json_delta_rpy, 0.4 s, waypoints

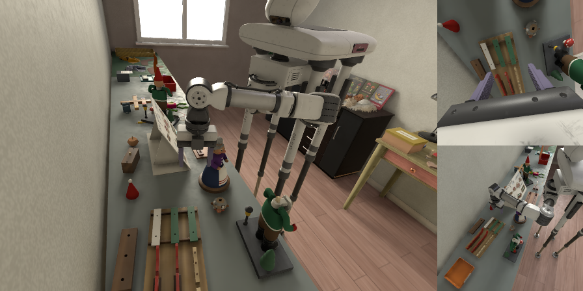R 679 141 296, 1 -1 -100, -87 50 -1, 73. Base. Camera 985 577 716, -56 -62 -55, -78 62 9

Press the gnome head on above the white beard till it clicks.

{"arm": {"position": {"x": 37.1, "y": -116.7, "z": -17.6}, "rotation": {"roll": 0.1, "pitch": 0.2, "yaw": -4.2}}, "base": {"forward": -0.1, "left": -0.1, "turn_left": 0.0}}
